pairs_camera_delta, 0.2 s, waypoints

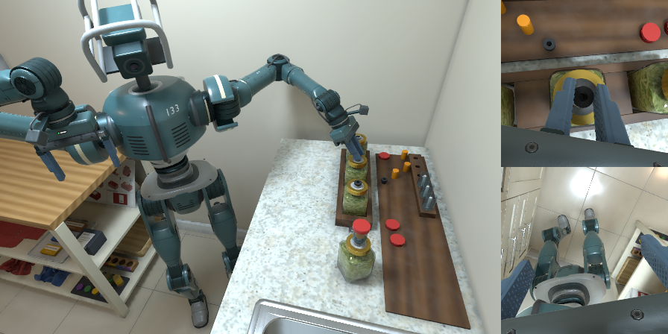R -367 1 662, 11 78 61, -95 26 -16, 110. L 364 -43 985, 56 80 23, -56 56 -61, 20. Base. Camera 761, -11 -78 -61

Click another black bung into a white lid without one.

R: position x=+1 y=+0 z=-1 rotation rx=+0.0 ry=-0.1 rz=+0.0 | L: position x=+1 y=+2 z=+2 rotation rx=+1.4 ry=+9.8 rz=+7.6 grip=-10 | base forward=+0 left=+0 turn_left=+0.0
